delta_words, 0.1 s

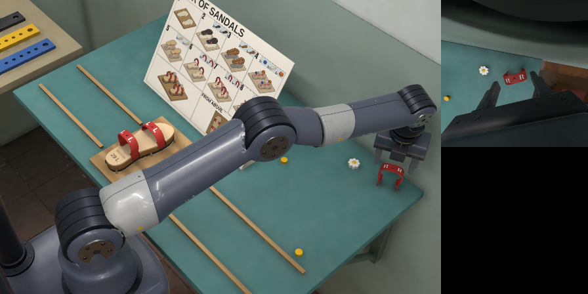R 404 1088 924, 7 98 16, 93 0 -37, 67. Base. Camera 1176, 0 75 67, 100 0 0

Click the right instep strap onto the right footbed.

R down 16 away 1 B500500500
